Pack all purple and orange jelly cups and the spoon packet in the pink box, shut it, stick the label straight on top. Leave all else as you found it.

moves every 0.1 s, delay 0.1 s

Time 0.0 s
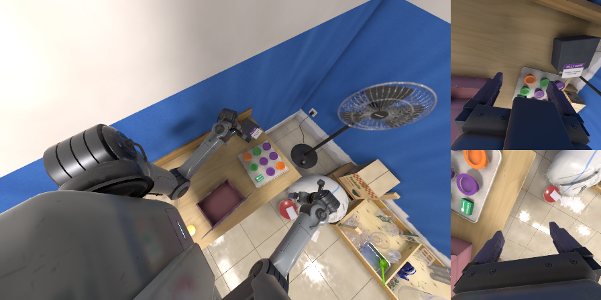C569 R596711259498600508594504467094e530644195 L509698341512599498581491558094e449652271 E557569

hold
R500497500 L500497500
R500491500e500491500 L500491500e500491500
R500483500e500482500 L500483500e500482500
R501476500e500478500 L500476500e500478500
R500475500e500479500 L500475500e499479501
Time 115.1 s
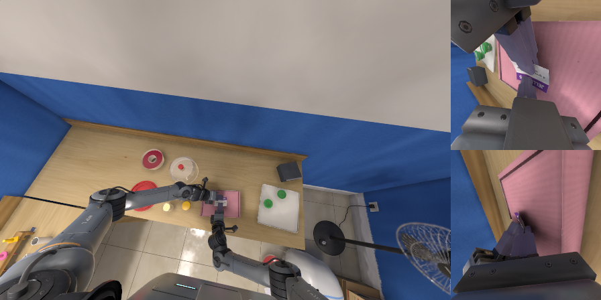C566 R493741267505562579497579438000e547652202 L495743276564576497424564510000e402634258 E510566

hold
hold
R500501496
R500499494
R500495489
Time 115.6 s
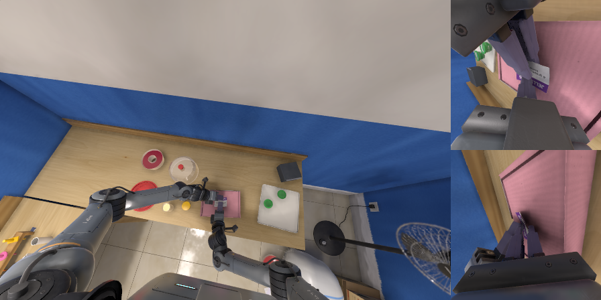C566 R493741267505561579497579439013e547652202 L495743276564576497424564510000e402634258 E510566

R501490486500500500500
R505485483500500500514e516501497 L500500501
R513480480 L501496501
R520475478500500500532 L508495501
R523473475e533499481 L517497500
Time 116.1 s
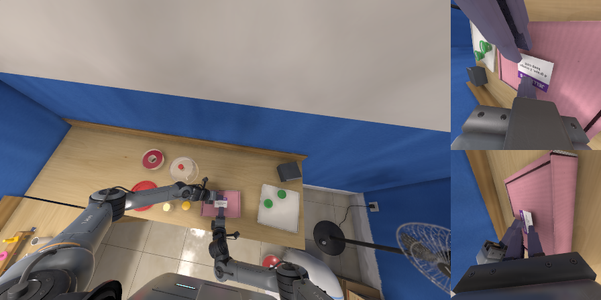C566 R495734259504562579497579438013e555653199 L495742276564577497424564510000e402634259 E510566

R525473475501500500536e531498470 L518501499
R525474477e529495467 L510506499
R519478483501500500513e522494472 L502506500
R513485489e514496480
R507492494e506498489 L499501500
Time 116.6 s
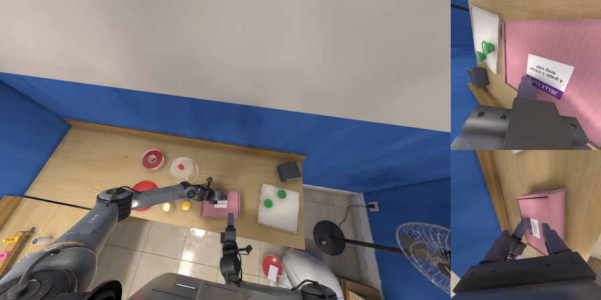C566 R508719246504562579497579438066e573650184 L501743276564577497424564510000e406636259 E510566

R503497498 L499497499
L499495494
L499496487
L499501486
L500506492
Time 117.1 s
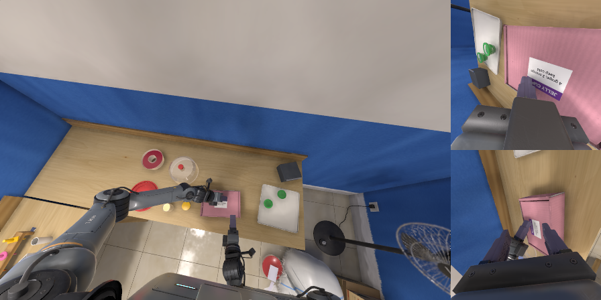C566 R509718245504561579497579439066e574650183 L501741272564577497424564510000e404636257 E510566

L501506498
hold
L501500499
L500496498
L500495493
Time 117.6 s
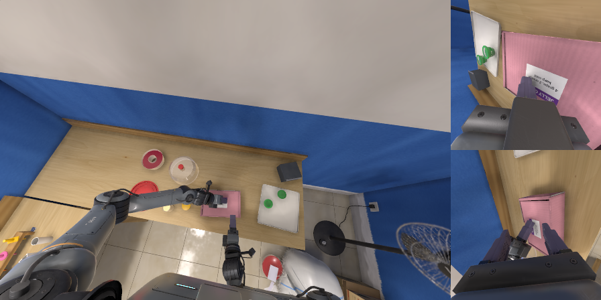C566 R509718245504561579497579439066e574650183 L501742271564577498424564510000e404636257 E510566

L500497487
L499501487
L500505493
L500506499
hold
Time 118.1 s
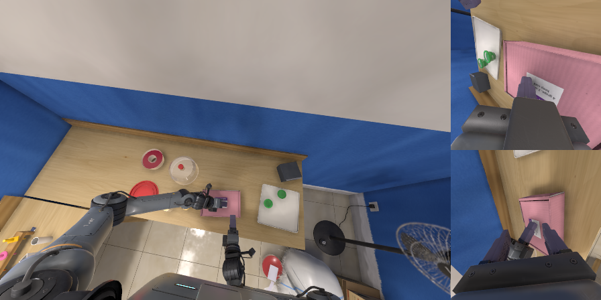C566 R509718245504561579497579439066e574650183 L501742266564577498424564510000e403636255 E510566

L499501500
L498497500
L492495500
L483496501
L483501501
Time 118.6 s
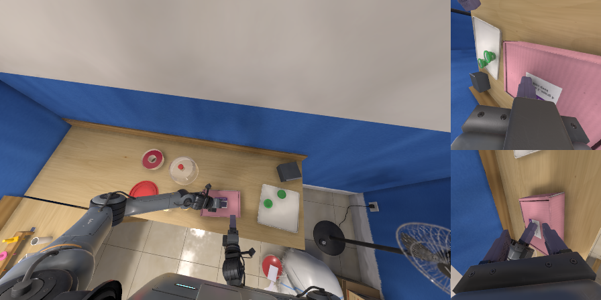C566 R509718245504561579497579439066e574650183 L499741266564577497424564510000e401636255 E510566

L491506500
L498507499
hold
L500500500
L500496501
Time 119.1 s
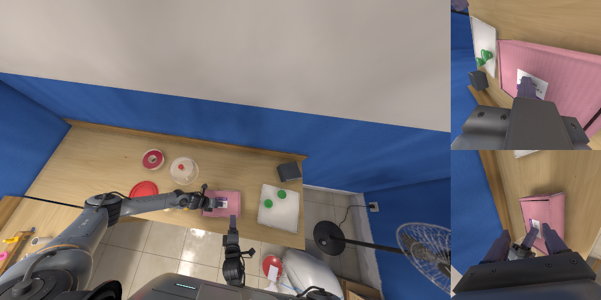C566 R509718245504561579497579439066e574650183 L495742267564577497424564511000e399635254 E510566

L501495506
L501497514
L501502515
L501506508
L500507501
